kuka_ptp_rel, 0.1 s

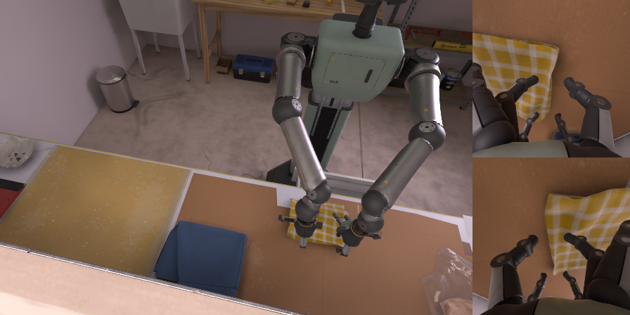R joints 91 1 -124 45 -62 33 -41, 661 -68 899, -8 13 -99, -100 -1 8, 42, tips 0 -31 145, 23 102 129, 0 29 146, -23 102 129. L joints 89 3 -114 43 -69 25 -44, 659 65 901, -6 -14 -99, 100 3 -7, 42, tips 0 31 145, 23 -102 129, 0 -29 147, -23 -102 129. Torso joints 791. Base. Camera 1161 -226 1979, -59 -13 -79, -22 97 1

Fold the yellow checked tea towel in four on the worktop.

R: PTP_REL {A1 -0.32, A2 -0.10, A3 -0.12, A4 -0.31, A5 0.20, A6 -0.02, A7 -0.07}
R: GRIP(42.3)
L: PTP_REL {A1 -0.37, A2 0.21, A3 0.15, A4 0.43, A5 0.32, A6 -0.51, A7 0.24}
L: GRIP(42.1)
